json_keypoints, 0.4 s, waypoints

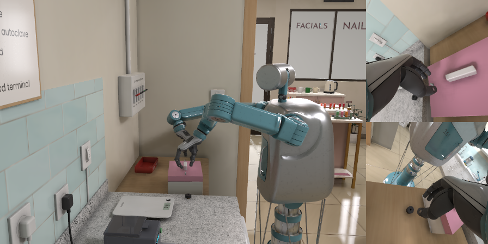R 497 -188 973, 0 1 -100, -79 61 0, 34, tips 15 22 124, 21 71 125, 4 71 125. L 492 76 1010, -1 0 -100, -90 -43 1, 34, tips 15 -22 124, 22 -71 125, 4 -72 125. Base. Camera 369 1535 1508, 9 -98 -20, -100 -10 1
{"right": {"points": [496.7, -189.1, 1092.7, 517.9, -204.7, 972.6, 475.6, -171.8, 972.8], "thumb": [15.1, 22.4, 124.1], "index": [21.2, 71.2, 125.3], "middle": [4.0, 70.9, 125.1]}, "left": {"points": [493.0, 75.7, 1129.8, 467.6, 64.3, 1010.0, 516.3, 87.6, 1009.6], "thumb": [15.3, -22.4, 124.3], "index": [21.6, -71.1, 125.4], "middle": [3.8, -71.6, 125.4]}, "base": [0.0, 0.0, 0.000]}

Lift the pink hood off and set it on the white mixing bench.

{"right": {"points": [498.6, -193.2, 1117.0, 519.6, -208.8, 996.9, 477.3, -175.9, 997.2], "thumb": [15.3, 22.1, 124.1], "middle": [4.1, 71.0, 125.1]}, "left": {"points": [503.4, 3.6, 1128.4, 476.3, 0.8, 1008.4, 529.8, 6.8, 1008.3], "thumb": [15.5, -22.1, 124.4], "index": [21.6, -71.2, 125.4], "middle": [3.9, -72.0, 125.4]}, "base": [-0.1, -0.1, 0.000]}
